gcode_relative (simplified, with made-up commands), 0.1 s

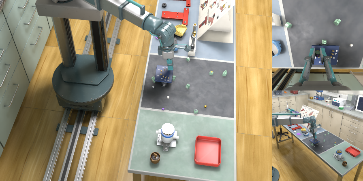R 401 615 930, 0 15 -99, 100 4 1, 17. Base. Camera 1635 642 2367, -59 -10 -80, -15 99 -1

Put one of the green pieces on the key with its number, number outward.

G91 G1 X0.1 Y0.6 Z-0.5 A-1.9 B0.0 C0.0 S14.9
